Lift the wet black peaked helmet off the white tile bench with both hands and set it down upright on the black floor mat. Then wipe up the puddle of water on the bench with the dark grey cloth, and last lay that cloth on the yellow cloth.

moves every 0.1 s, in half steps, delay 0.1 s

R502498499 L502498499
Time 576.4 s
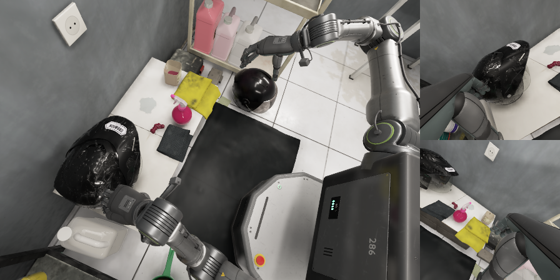C567 R569653390500600500408500538114t518487647i525624648m505625649r485625645l467623622e672615410 L466675268500600500593500462114t518513647i525376648m505376649r485375645l467377622e525688221

R502492499 L502492499
R502478499e498488501 L502478499e500482500
R502458499e496470502 L499460498e498462501
R502442499e496454502 L499444498e498448501
R502436499e496448502 L499438498e498442501
R502442499e496454502 L502444499e503444501
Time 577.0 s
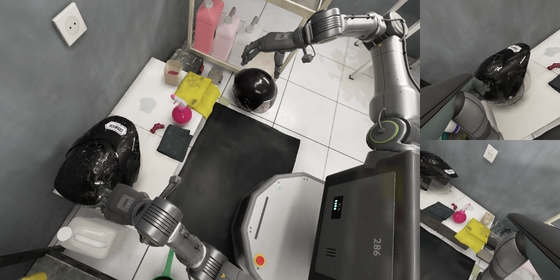C567 R569648390500600500408500538114t518487647i525624648m505625649r485625645l467623622e672610410 L466670268500600500593500462114t518513647i525376648m505376649r485375645l467377622e525683221

R501456497e496468502 L502458499e506456499
R501476497 L502476499
hold
hold
hold
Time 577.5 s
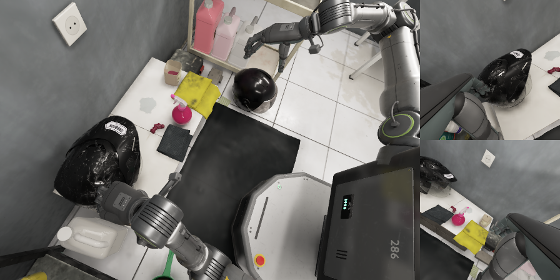C567 R569640390500600500408500538114t518487647i525624648m505625649r485625645l467623622e672603410 L466663268500600500592500462114t518513647i525376648m505376649r485375645l467377622e525675221

hold
Rt517510503i501507497m500503500
Rt554542497i502521490m500517497r499508498l499502499
Rt570577477i505536477m500532491r498521492l496505497
Rt547600453i505538473m500543481r495538479l491513490
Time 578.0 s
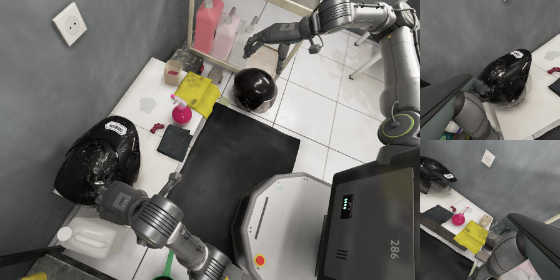C567 R569640390500600500408500538112t542500650i526630646m505631649r485627644l466623622e672603410 L466662268500600500592500462114t518513647i525376648m505376649r485375645l467377622e525675221

Rt500594446i505529474m501538477r495534478l488521481
Rt477559464i502513486m501521485r497518487l490517484
Rt477527485m500510490r499510490l495509490
Rt488508497i501503496l498503496
Rt493504499i501504495l499502497
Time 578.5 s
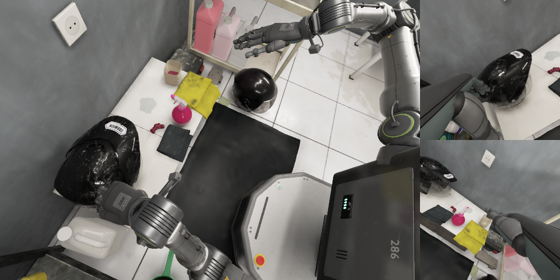C567 R569640390500600500408500538036t573620590i531667620m505680624r480668621l454644605e672603410 L466662268500600500592500462114t518513647i525376648m505376649r485375645l467377622e525675221

Rl499502497 Lt513492502i502492497m500497500
Lt545463500i506476488m500484497r499491497l498498499
Rl500501499 Lt565425482i512461474m501461489r495479492l492492495
Lt552405459i512464471m502447472r491460477l486487490
Rt502500500 Lt517421458i509477478m502460473r490461472l481483483
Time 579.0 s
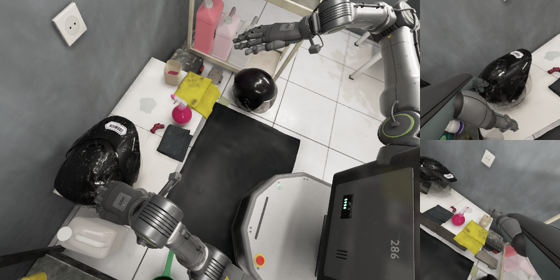C567 R569640390500600500408500538034t566624589i532668619m505682621r479672616l453646601e672603410 L466662268500600500593500462105t566477646i531353637m505355646r483365641l464374621e525675221

Lm501480481r493475478l484484482
Lt493484491i502494493m500493491r496489488l489489486
Rt499501500 Lt495495498i501494493m500497496
L499498498t498497498i501496495m500502503r500502502l498499497
R483496497491504504500t498501500 L489502494507494501500i500502502m500507509r501507508l500503503
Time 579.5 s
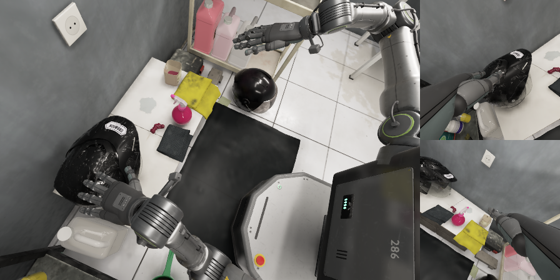C567 R569640390500600500408500538034t568623589i532668619m505682621r479672616l453646601e672603410 L466662268500600500592500462058t583398605i540330616m507314617r473324612l442355600e525675221

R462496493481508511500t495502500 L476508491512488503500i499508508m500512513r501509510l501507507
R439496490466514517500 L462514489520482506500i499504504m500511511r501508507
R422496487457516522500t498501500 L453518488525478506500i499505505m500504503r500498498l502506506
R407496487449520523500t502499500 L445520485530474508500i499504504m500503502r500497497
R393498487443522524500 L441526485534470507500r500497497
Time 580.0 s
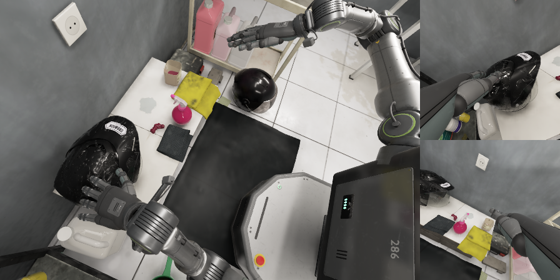C567 R561640388493599485410500543033t564625589i532668619m505682621r479672616l453646601e666614411 L461664267497600508595505470047t582396603i540335621m507326631r474339628l443362608e525677217

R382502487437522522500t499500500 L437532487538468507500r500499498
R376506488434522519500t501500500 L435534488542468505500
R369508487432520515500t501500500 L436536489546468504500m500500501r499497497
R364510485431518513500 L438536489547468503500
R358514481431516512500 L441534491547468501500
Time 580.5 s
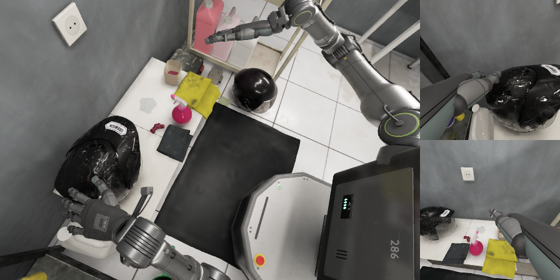C567 R537640384476582448417510554034t566624588i532668619m505682621r479672616l453646601e645638408 L448670266490594531599513492045t582396603i539339625m507328631r475339628l444364610e526682206

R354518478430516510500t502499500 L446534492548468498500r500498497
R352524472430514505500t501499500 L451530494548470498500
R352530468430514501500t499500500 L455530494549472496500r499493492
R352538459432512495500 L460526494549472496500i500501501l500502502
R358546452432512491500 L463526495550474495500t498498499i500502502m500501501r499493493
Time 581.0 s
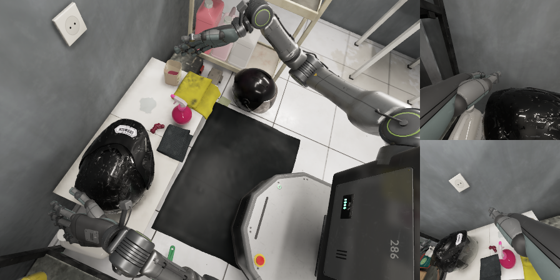C567 R508642378467547418421533552034t567623588i532668619m505682621r479672616l453646601e618655396 L437676265481580557598511517045t582396603i539339625m507328632r474339628l444364610e530687198

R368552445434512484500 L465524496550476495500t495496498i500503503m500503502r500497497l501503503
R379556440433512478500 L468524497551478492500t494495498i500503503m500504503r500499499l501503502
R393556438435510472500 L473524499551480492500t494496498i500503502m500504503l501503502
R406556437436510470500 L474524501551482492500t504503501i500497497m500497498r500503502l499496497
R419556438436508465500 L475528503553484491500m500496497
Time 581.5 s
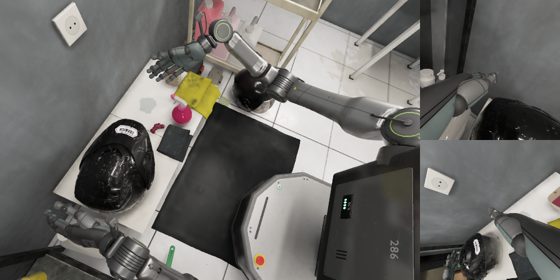C567 R482651367464510407430563534034t566624588i532668619m505682621r479672616l453646601e595662380 L429681266473558577594497534036t576391601i539343629m507332635r474334624l446368613e533690193

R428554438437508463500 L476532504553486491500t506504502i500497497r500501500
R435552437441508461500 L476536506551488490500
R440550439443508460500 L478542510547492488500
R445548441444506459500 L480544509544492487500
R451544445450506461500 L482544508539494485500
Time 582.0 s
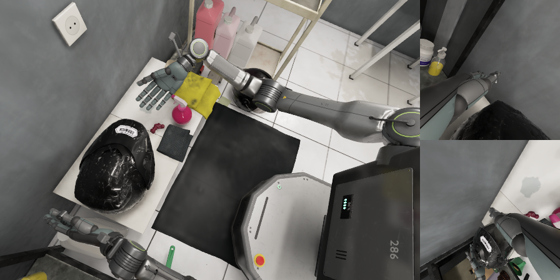C567 R466660355458480412450587504034t566624588i532668619m505682621r479672616l453646601e581663368 L424686268469530590590479538044t582395603i539340625m507328632r474341630l444363610e536692191

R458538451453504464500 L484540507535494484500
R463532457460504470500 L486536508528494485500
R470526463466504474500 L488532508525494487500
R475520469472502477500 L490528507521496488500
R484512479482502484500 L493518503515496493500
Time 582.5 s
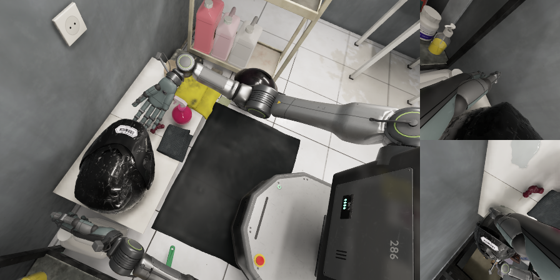C567 R457668346449464422472593476034t566624588i532668619m505682621r479672616l453646601e572661360 L420694270467511594585461535044t582395603i539340625m507328632r474341630l444363610e537692192

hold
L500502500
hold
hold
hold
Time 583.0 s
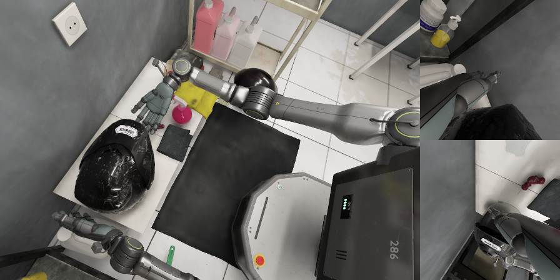C567 R455670344445461426478592468034t566624588i532668619m505682621r479672616l453646601e570660358 L419696270466506594584456533044t582395603i539340625m507328632r474341630l444363610e537692192

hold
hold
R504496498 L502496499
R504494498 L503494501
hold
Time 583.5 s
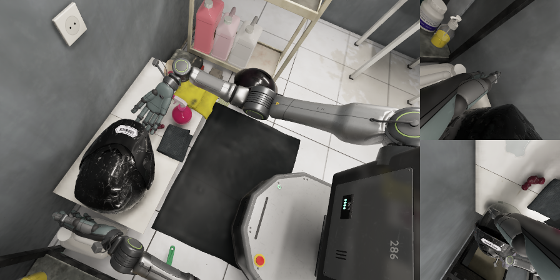C567 R455669344445462426478592468034t566624588i532668619m505682621r479672616l453646601e570660358 L419696270466506594584456533044t582395603i539340625m507328632r474341630l444363610e537692192

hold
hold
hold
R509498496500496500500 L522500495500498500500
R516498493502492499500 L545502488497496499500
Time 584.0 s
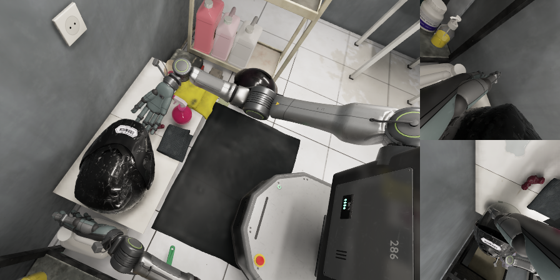C567 R455669344445462426478592469034t566624588i532668619m505682621r479672616l453646601e570660358 L420696270466506594584456533044t582395603i539340625m507328632r474341630l444363610e537692192

R524498489502488499500 L572506485496494500500
R527498486502486499500 L587504485494492501500
R523500483502486499500i500501499 L586504492
R515500480502488499500 L577504500496496502500
R505498478i500501498 L556502512496502502500
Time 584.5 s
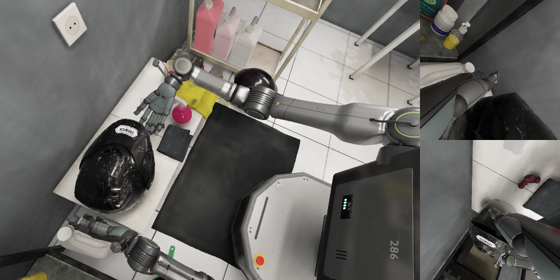C567 R459669342451463422481593468034t566624588i532668619m505682621r479672616l453646601e571660358 L432697268462510592582457538044t582395603i539340625m507328632r474341630l444363610e549700192

R498498477i500501498 L540500521498506501500
R493496475 L527498530500508500500
R488498473i500501499 L521498532500508500500
R487496471i500501499 L517498532
R486498469i500501498 L514498531
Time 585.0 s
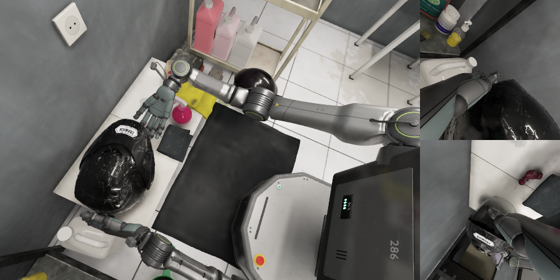C567 R459670337453463420482593468033t566624588i531667620m505682621r479672616l453646601e569660356 L440698272464511593583458537044t582395603i539340625m507328632r474341630l444363610e556702195

R484498464i500502497m501499501 L510498528r500500499
R482500460i500501498m501499502 L509498531r500500499l500501500
R485500461i500501498 L507496530t500503503r499500499
R489498466i501505494 L507496525r498501498
R493494470m500495506 L505494522t499504505r497501498l499503503
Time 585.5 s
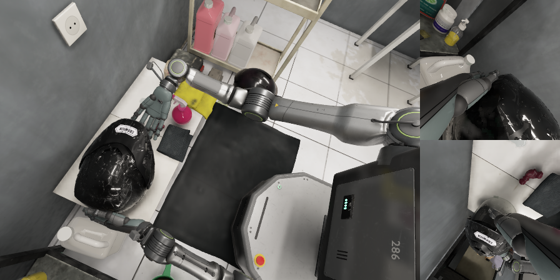C567 R457669334452470418486595474034t566624588i531664623m506686617r479672616l453646601e567659354 L442697275465512593584460537042t582393600i539340625m507328632r477336625l445362608e557702198

R494486472 L506492519t500505506r497501497l499505504
R496478476i500504495m498494508 L506488517r498500498l498506505
R496472477m497493509 L506482517t499506507r499503501l498508506
R499468478483498510500m495490512 L503478516t499506508r501502503l498509507
R500466480m494487516 L503476516t500507508r501501503
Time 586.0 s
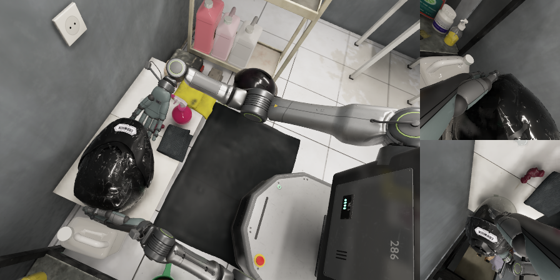C567 R455667333452471417486596475038t566624588i531667620m510691609r479672616l453646601e567659354 L442696276465513593583459537042t581393600i539340625m507328632r473337623l445359606e557702199

R500470480m493487517 Lr502501504l499510508
Rm493485520 Lt502506505r501502504
Ri501503496m492483522 Lt503506504r501502503l502510509
R498486481i501503495m491481524 Ll503510509
Rm491479526 L504486514t504506503l504511509
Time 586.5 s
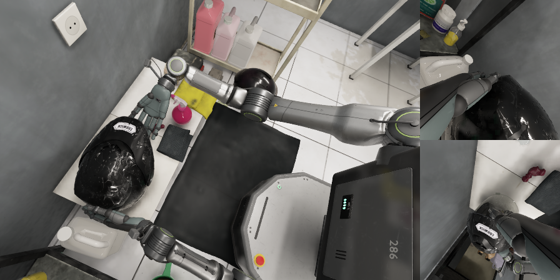C567 R456664333452471417485596475039t566624588i531668619m509694605r479672616l453646601e567659354 L442694277465512593583459537044t579395605i539340625m507328632r474337626l441362607e557702199

Rm492478527 Ll505511510
R500486480i500503496m493477528 Lt504505502l505511510
R499486478m493475528 Lr502502502l506512510
R497484475m494473529 Ll506512510
R495482469m494471530 L503484516t503504502r501502501l506512510
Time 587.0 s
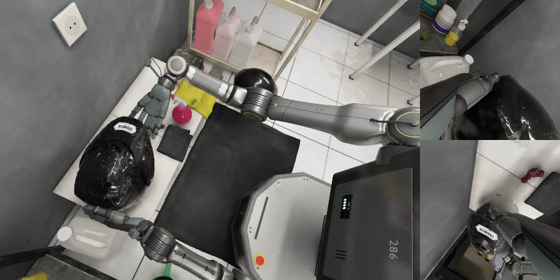C567 R456665333452472417485596476038t566624588i532667620m505692609r479672616l453646601e567658355 L442694276465513593583458537045t581397604i539340625m507328632r474338627l441362608e557702199

R492476462 L504482518l506512510
R489472457m494470529 L505478520l507512510
R488468455m494469530 L504476523t502504504r500501500
R490464458m494469530 L504474523l507513510
R492466462 L504474523
